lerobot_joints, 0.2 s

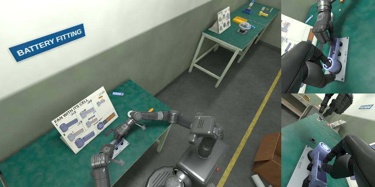R joints 69 5 -59 73 98 -48 -47, 511 198 72, 0 54 -84, 0 84 54, 0, tips 15 39 124, 18 51 125, 6 44 68, -10 41 61, -21 40 55. L joints 76 78 -47 111 107 -77 -22, 435 317 160, 0 0 -100, -58 82 0, 6, tips 14 -31 125, 15 -62 125, 7 -44 74, -10 -40 66, -21 -39 59. Torso joints 194. Base. Camera 94 526 1177, 42 -52 -74, -72 -69 8
{"right_j1.pos": 69.2, "right_j2.pos": 4.6, "right_j3.pos": -59.4, "right_j4.pos": 73.1, "right_j5.pos": 98.1, "right_j6.pos": -48.3, "right_j7.pos": -47.4, "right_grip.pos": 0, "right_thumb_x.pos": 14.6, "right_thumb_y.pos": 39.4, "right_thumb_z.pos": 123.9, "right_index_x.pos": 17.5, "right_index_y.pos": 51.0, "right_index_z.pos": 125.3, "right_middle_x.pos": 5.9, "right_middle_y.pos": 43.6, "right_middle_z.pos": 68.3, "right_ring_x.pos": -9.6, "right_ring_y.pos": 41.3, "right_ring_z.pos": 61.0, "right_little_x.pos": -21.4, "right_little_y.pos": 40.2, "right_little_z.pos": 55.3, "left_j1.pos": 76.1, "left_j2.pos": 77.5, "left_j3.pos": -47.4, "left_j4.pos": 110.5, "left_j5.pos": 106.8, "left_j6.pos": -76.9, "left_j7.pos": -22.0, "left_grip.pos": 7, "left_thumb_x.pos": 14.5, "left_thumb_y.pos": -31.4, "left_thumb_z.pos": 124.8, "left_index_x.pos": 15.3, "left_index_y.pos": -61.9, "left_index_z.pos": 125.4, "left_middle_x.pos": 6.5, "left_middle_y.pos": -43.7, "left_middle_z.pos": 73.7, "left_ring_x.pos": -9.7, "left_ring_y.pos": -40.1, "left_ring_z.pos": 65.9, "left_little_x.pos": -21.4, "left_little_y.pos": -39.3, "left_little_z.pos": 59.2, "t1.pos": 194.4, "forward.pos": 0.0, "left.pos": 0.0, "turn_left.pos": 0.0}

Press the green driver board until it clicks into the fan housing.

{"right_j1.pos": 69.3, "right_j2.pos": 4.6, "right_j3.pos": -59.3, "right_j4.pos": 73.0, "right_j5.pos": 98.2, "right_j6.pos": -48.4, "right_j7.pos": -47.4, "right_grip.pos": 0, "right_thumb_x.pos": 14.8, "right_thumb_y.pos": 42.6, "right_thumb_z.pos": 123.0, "right_index_x.pos": 18.1, "right_index_y.pos": 48.6, "right_index_z.pos": 124.4, "right_middle_x.pos": 5.9, "right_middle_y.pos": 43.6, "right_middle_z.pos": 68.2, "right_ring_x.pos": -9.6, "right_ring_y.pos": 41.4, "right_ring_z.pos": 61.5, "right_little_x.pos": -21.1, "right_little_y.pos": 40.0, "right_little_z.pos": 56.0, "left_j1.pos": 76.0, "left_j2.pos": 77.5, "left_j3.pos": -47.4, "left_j4.pos": 110.5, "left_j5.pos": 106.8, "left_j6.pos": -76.8, "left_j7.pos": -22.1, "left_grip.pos": 7, "left_thumb_x.pos": 14.6, "left_thumb_y.pos": -31.2, "left_thumb_z.pos": 124.8, "left_index_x.pos": 15.2, "left_index_y.pos": -62.6, "left_index_z.pos": 126.0, "left_middle_x.pos": 6.5, "left_middle_y.pos": -43.8, "left_middle_z.pos": 73.9, "left_ring_x.pos": -9.7, "left_ring_y.pos": -40.1, "left_ring_z.pos": 66.0, "left_little_x.pos": -21.3, "left_little_y.pos": -39.3, "left_little_z.pos": 59.3, "t1.pos": 194.4, "forward.pos": -0.1, "left.pos": 0.0, "turn_left.pos": 0.0}
